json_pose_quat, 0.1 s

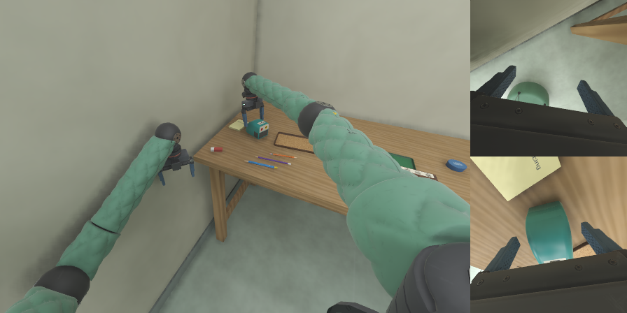R 1005 -554 70, -21 -5 -98, 25 -97 0, 110. L 795 -83 15, 0 0 -100, 0 -100 0, 110. Camera 145 -41 609, 71 -33 -62, -42 -91 0
{"right": {"position": [1.005, -0.554, 0.070], "rotation": [0.011, 0.986, 0.125, -0.107], "gripper": 0.110}, "left": {"position": [0.795, -0.083, 0.015], "rotation": [0.001, -1.000, 0.000, 0.001], "gripper": 0.110}}

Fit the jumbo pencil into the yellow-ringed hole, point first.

{"right": {"position": [1.006, -0.555, 0.040], "rotation": [0.011, 0.987, 0.123, -0.106]}, "left": {"rotation": [0.001, -1.000, 0.001, 0.001]}}
